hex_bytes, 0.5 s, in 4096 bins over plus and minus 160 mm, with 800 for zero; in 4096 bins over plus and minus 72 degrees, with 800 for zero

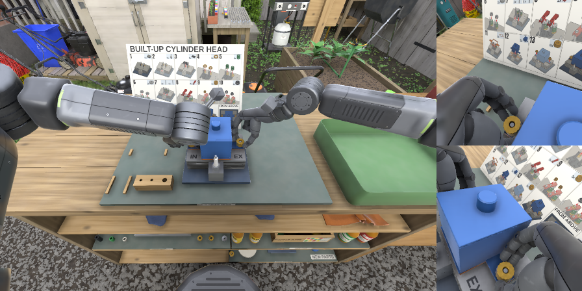R 69 400 391, -27 94 -22, -62 1 79, 26, tips 15 26 124, 24 67 125, 7 68 125, -10 40 63, -21 40 57. L -85 401 388, 21 94 27, 79 0 -61, 26, tips 15 -26 125, 24 -68 126, 6 -67 125, -10 -40 64, -22 -39 58. Base. Head 0 45. Camera 496, 0 73 68, 100 0 0

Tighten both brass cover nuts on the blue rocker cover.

7F47FF8028017F480EC9B7FE8348007F37CC8008007BF80080080C8267FC7F381B8027F37F88078077FED2A80079D80080084E80080083280C80080080D7FF7FE80C800800800800800
